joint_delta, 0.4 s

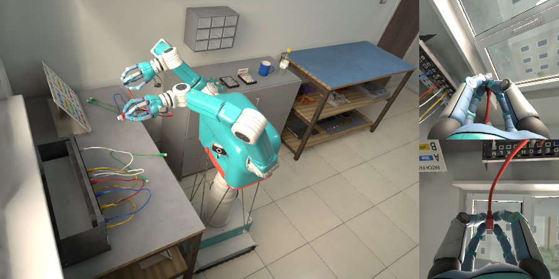R joints 128 61 -66 105 70 -95 25, 514 -165 484, 89 -7 -45, 36 72 60, 16, tips 0 -14 122, 16 0 122, 0 16 122, -13 0 122. L joints 154 43 -108 96 66 -69 -61, 565 63 497, 98 8 -18, 13 39 91, 2, tips 0 0 121, 7 0 123, 0 -16 122, -15 0 122. Torso joints 293. Base. Camera 762 906 1164, -41 -63 -66, -89 43 14

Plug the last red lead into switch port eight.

R437481490482544536486485t501519488i464506469m504467476r533507472 L514400518331449467150498t500478481i465500466m501535471r533499473 B500500500
